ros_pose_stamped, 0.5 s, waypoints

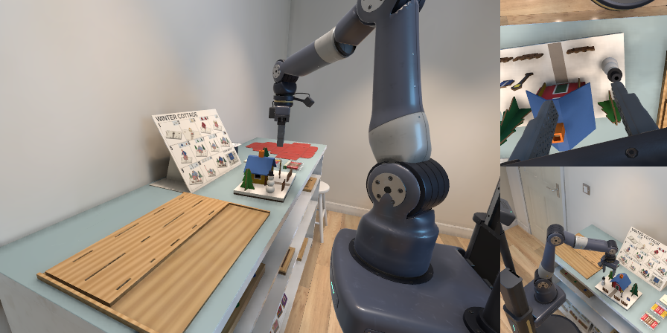R 361 -299 193, 1 0 -100, -11 99 0, 58. Base. Camera 244 523 356, 25 -92 -30, -96 -27 3
pose: {position: {x: 0.3605, y: -0.2987, z: 0.1932}, orientation: {x: -0.053, y: 0.999, z: 0.000, w: 0.003}}
gripper: {position: 0.0578}
base: {forward: 0.0000, left: 0.0000, turn_left: 0.000}

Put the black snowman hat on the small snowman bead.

pose: {position: {x: 0.3425, y: -0.3454, z: 0.2332}, orientation: {x: -0.051, y: 0.999, z: 0.002, w: 0.001}}
gripper: {position: 0.1100}
base: {forward: 0.0001, left: 0.0002, turn_left: 0.000}
